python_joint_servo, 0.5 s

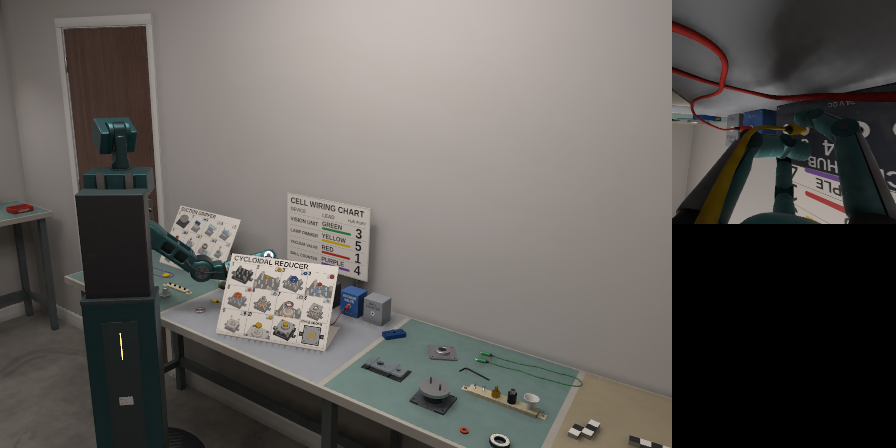R joints 82 41 61 -38 -77 -38, 93 -679 906, 3 -81 -59, 88 -26 40, 27, tips 0 22 125, 20 11 153, -17 10 153. Torso joints 647. Base. Camera -1897 -431 1805, 95 -16 -28, -16 -99 3
arm.servo_j([1.438, 0.723, 1.061, -0.658, -1.349, -0.664])
arm.gripper.move(0.027)
arm.move_thumb(0.000, 0.022, 0.125)
arm.move_index(0.020, 0.011, 0.153)
arm.move_middle(-0.017, 0.010, 0.153)
torso.move(0.647)
base.move(0.000, 0.000, 0.000)

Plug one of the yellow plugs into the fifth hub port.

arm.servo_j([1.442, 0.704, 1.090, -0.654, -1.355, -0.643])
arm.move_thumb(0.000, 0.022, 0.124)
arm.move_middle(-0.018, 0.011, 0.153)
